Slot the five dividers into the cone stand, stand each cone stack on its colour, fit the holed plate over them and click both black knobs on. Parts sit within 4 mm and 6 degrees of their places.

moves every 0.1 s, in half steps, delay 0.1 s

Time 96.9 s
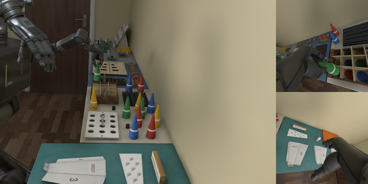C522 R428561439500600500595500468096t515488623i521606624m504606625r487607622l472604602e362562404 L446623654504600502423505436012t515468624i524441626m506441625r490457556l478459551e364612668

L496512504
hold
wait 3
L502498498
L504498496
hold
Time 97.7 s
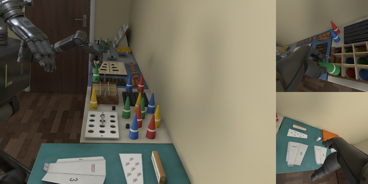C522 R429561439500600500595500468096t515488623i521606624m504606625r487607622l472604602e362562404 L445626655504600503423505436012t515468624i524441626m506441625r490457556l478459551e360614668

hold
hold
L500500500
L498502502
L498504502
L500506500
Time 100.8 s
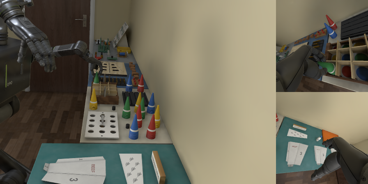C522 R429561439500600500595500468096t515488623i521606624m504606625r487607622l472604602e362562404 L446640653504600506423507436022t514472624i524435626m506435625r490458556l478459551e356616667

Ll501501504
L500494500t501500500
L500474500r500500502l500500502e508502501
L502450496r500500502e522494504
L503430482500498500500m501499501r500500502l500500502e537480509
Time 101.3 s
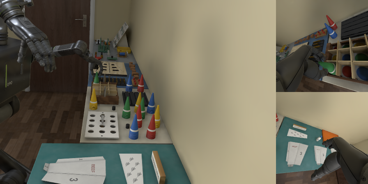C522 R429561439500600500595500468096t515488623i521606624m504606625r487607622l472604602e362562404 L446638653504600506423507436026t515474624i524433626m506433625r490460563l478461556e357616667

L505428464500494500500r500500502e549464514
L507454430500490500500r500500502l501500502e569446511
L511486403500486500500r500500502
L512508387498484500500
L510514382498482500500l500500501
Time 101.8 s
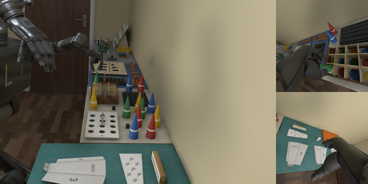C522 R429561439500600500595500468096t515488623i521606624m504606625r487607622l472604602e362562404 L447627639504600507428507431027t515474624i524433626m506432626r490460566l479461559e375601670

L511514380498482500500
L512512383498482500500
L512512383496482500500
L512512383496482500500e633408411
L510512384496482500500e624424399
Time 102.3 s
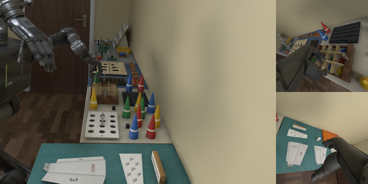C522 R429561439500600500595500468096t515488623i521606624m504606625r487607622l472604602e362562404 L450631610503600506440507421027t515474624i524433626m507432626r490460566l479461559e407575657

L510510392496484500500e606444393
L506508410496486500500
L505504434498490500500e553470430
L502502466
hold
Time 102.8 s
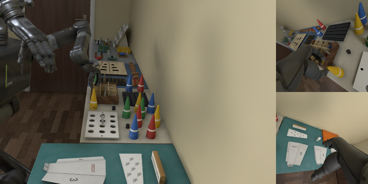C522 R429561439500600500595500468096t515488623i521606624m504606625r487607622l472604602e362562404 L452633588502600505449505414027t515474624i524433626m507432626r490460566l479461559e425566638

hold
hold
hold
hold
hold
L498498504
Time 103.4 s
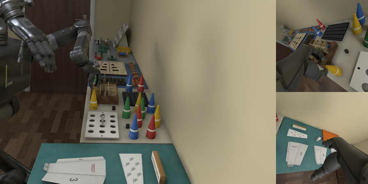C522 R429561439500600500595500468096t515488623i521606624m504606625r487607622l472604602e362562404 L452633587502600505449505414027t515474624i524433626m507432626r490460566l479461559e426565636

hold
hold
hold
L498520502
L498542502
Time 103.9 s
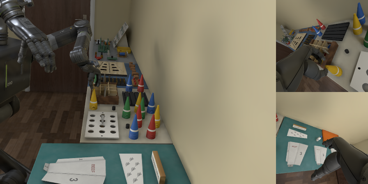C522 R429561439500600500595500468096t515488623i521606624m504606625r487607622l472604602e362562404 L452634587503600505449505414027t515474624i524433626m507432626r490460566l479461559e426566637

L496554502
L498548500
L498528502
L498510502
hold
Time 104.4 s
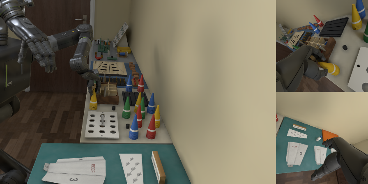C522 R429561439500600500595500468096t515488623i521606624m504606625r487607622l472604602e362562404 L452644587502600505449505414027t515474624i524433626m507432626r490460566l479461559e428570636

Lt500497500i500504500m500504500
L500498500t500495500i500506500m500506500
Lt500495500i500506500m500506500
Lt500495500i500507500m500506500
Lt500495500i500507500m500506500
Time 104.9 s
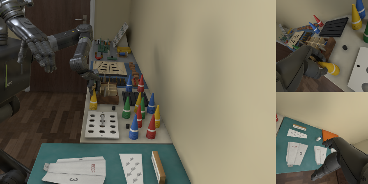C522 R429561439500600500595500468096t515488623i521606624m504606625r487607622l472604602e362562404 L452644587502600505449505414015t515469625i524439626m507439626r490460566l479461559e428570636

Lt500500499i500507499m500507499
Lt500496499i499503499m500502499
Lt501490497i499503498m499503497r500500498l500500498
Lt501484495i499503498m499503497r500500497l501500497
Lt501486496
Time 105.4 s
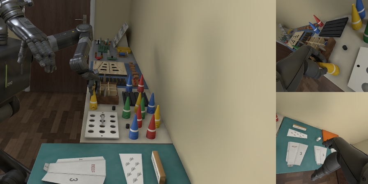C522 R429561439500600500595500468096t515488623i521606624m504606625r487607622l472604602e362562404 L452644587502600505449505414012t515468624i524442626m506441625r490460564l479461558e428570636

Li498506498m500506498r500500497l501499497
Lt501489497i498507498r500500497
Ll500500498
Lr500500497l500500498
hold
Lr500499497l500499498
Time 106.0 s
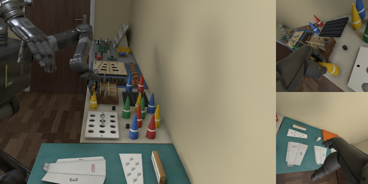C522 R429561439500600500595500468096t515488623i521606624m504606625r487607622l472604602e362562404 L452644587502600505449505414012t515468624i524442626m506441626r490460560l479460554e428570636

L498486502
L498466504e488478505
L499442510r500499498l500499498
L501422520
L503416542
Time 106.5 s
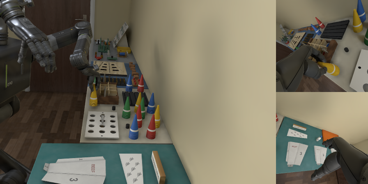C522 R429561439500600500595500468096t515488623i521606624m504606625r487607622l472604602e362562404 L452634589502600505449505414012t515468624i524442626m506441626r490458556l478458551e424566639

L505424567500504500500r499498499
L507442591500508500500
L508466605500510500500
L510484613500508500500e406562581
L512494615500508500500e402570573
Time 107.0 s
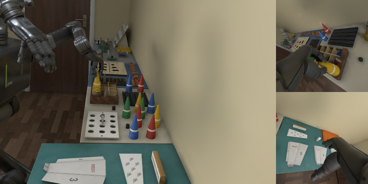C522 R429561439500600500595500468096t515488623i521606624m504606625r487607622l472604602e362562404 L454622608502600504445504417012t515468624i524442626m506441626r490457556l478458551e409570654

L512498613502508498500
L512500613502508498500
L510500613502508498500
L512498613502508500500
L510498609502508500500
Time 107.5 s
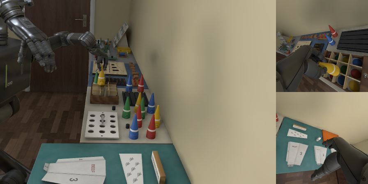C522 R429561439500600500595500468096t515488623i521606624m504606625r487607622l472604602e362562404 L457622636503600503440505420012t515468624i524442626m506441626r490457556l478458551e386589668

L510500605502508500500
L508508585502506498500
L506520553502504498500
L503522520
L502512504
